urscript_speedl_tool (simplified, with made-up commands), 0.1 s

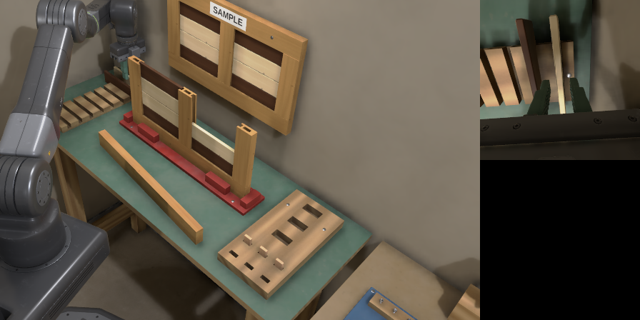R -307 907 1431, 0 100 0, 68 0 74, 28. Base. Camera 973, 5 66 75, 100 -8 0

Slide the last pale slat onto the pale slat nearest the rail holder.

speedl(in_tool([0.000, -0.002, 0.063, 0.02, -0.03, 0.00]), a=5)
rq_move(255)
set_base([0.000, 0.000, 0.00])
